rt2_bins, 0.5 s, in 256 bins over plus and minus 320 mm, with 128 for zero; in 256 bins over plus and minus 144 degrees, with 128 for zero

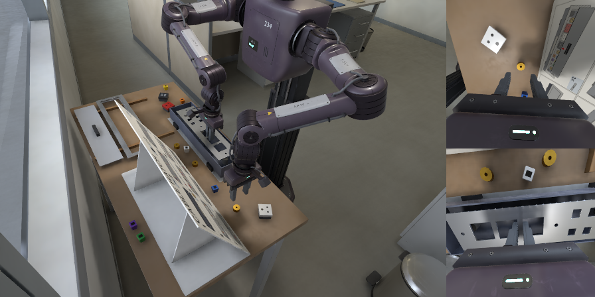R 362 32 65, 0 -3 -100, 0 -100 3, 10. L 447 354 93, 0 0 -100, 100 0 0, 42. Base. Camera 841 774 830, -43 -58 -69, -83 55 6

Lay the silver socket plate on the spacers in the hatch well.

0 128 128 125 128 128 128 254 128 128 128 128 128 128 158 128 128 128
